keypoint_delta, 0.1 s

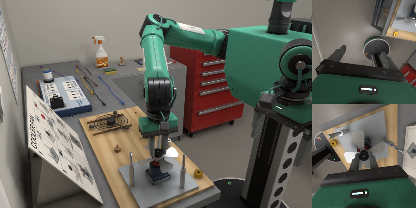R 9 480 631, 0 100 0, -94 0 -34, 29. L 284 342 473, 0 100 0, -45 0 89, 110. Base. Camera 605, 0 44 90, 100 -1 0

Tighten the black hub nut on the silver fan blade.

R500500500473500490527500509 L500500500 B500500500
